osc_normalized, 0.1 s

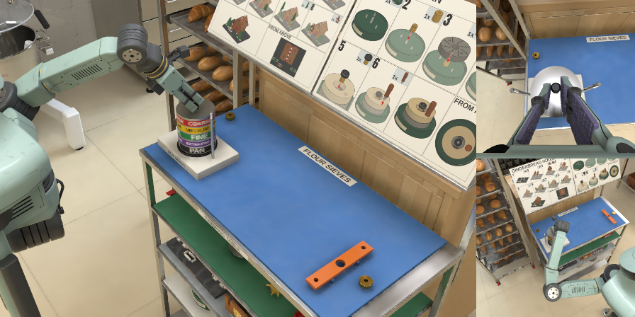R 731 31 189, 56 -15 -81, -27 -96 -1, 17. Camera -110 -838 962, 59 50 -63, 65 -76 0

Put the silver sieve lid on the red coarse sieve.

[0.000, 0.000, 0.000, 0.000, 0.000, 0.000, 0.40]
